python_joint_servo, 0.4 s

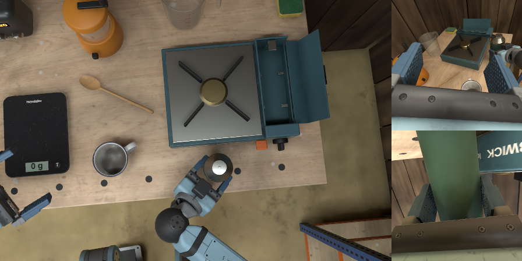R joints -2 21 -43 115 -51 -96 84, 434 -243 86, 64 -64 -44, 70 71 0, 65. L joints 17 43 -36 134 60 -27 149, 451 102 358, 46 -88 -7, -83 -41 -37, 94. Torso joints 485. Camera 430 -190 1030, 12 -2 -99, -9 -100 1
right.servo_j([-0.036, 0.368, -0.752, 2.001, -0.886, -1.669, 1.458])
right.gripper.move(0.065)
left.servo_j([0.305, 0.750, -0.620, 2.342, 1.039, -0.477, 2.604])
left.gripper.move(0.094)
torso.move(0.485)

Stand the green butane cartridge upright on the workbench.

right.gripper.move(0.091)
